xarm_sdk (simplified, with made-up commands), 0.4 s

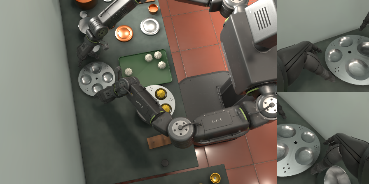R 683 -209 37, -6 20 -98, 96 27 0, 56, tips 12 -7 104, 13 85 105, 6 37 62, -8 34 56, -18 33 50. L 637 -47 36, 8 -30 -95, -96 -27 0, 56, tips 13 7 104, 13 -86 105, 6 -37 62, -8 -34 55, -18 -32 50. Base. Camera 561 362 1402, -5 -27 -96, -98 20 0
right.set_servo_cartesian([682.9, -209.4, 37.1, -180.0, -12.0, 105.8])
right.set_gripper_position(586)
right.move_thumb(12.3, -7.2, 104.2)
right.move_index(12.7, 85.0, 105.1)
right.move_middle(5.7, 36.9, 61.8)
right.move_ring(-8.2, 33.5, 55.6)
right.move_little(-17.9, 33.0, 50.3)
left.set_servo_cartesian([637.0, -47.2, 36.5, -180.0, -18.1, -74.3])
left.set_gripper_position(591)
left.move_thumb(12.7, 7.4, 104.2)
left.move_index(12.6, -85.8, 104.9)
left.move_middle(5.5, -36.7, 62.4)
left.move_ring(-8.3, -33.7, 55.3)
left.move_little(-17.9, -32.3, 50.0)
base.move(0.0, 0.0, 0.0)

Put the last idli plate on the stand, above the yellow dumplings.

right.set_servo_cartesian([681.1, -206.9, 9.0, -180.0, -11.9, 105.8])
right.set_gripper_position(633)
right.move_thumb(12.3, -10.2, 103.2)
right.move_index(12.7, 88.9, 104.2)
right.move_middle(5.7, 36.9, 61.9)
right.move_ring(-8.3, 33.5, 55.6)
right.move_little(-17.7, 33.0, 50.3)
left.set_servo_cartesian([637.6, -50.3, 8.2, -180.0, -18.1, -74.3])
left.set_gripper_position(634)
left.move_thumb(12.7, 10.3, 103.2)
left.move_index(12.6, -88.6, 104.0)
left.move_ring(-8.4, -33.3, 54.5)
left.move_little(-17.6, -32.3, 50.1)
base.move(0.0, -0.3, 0.0)
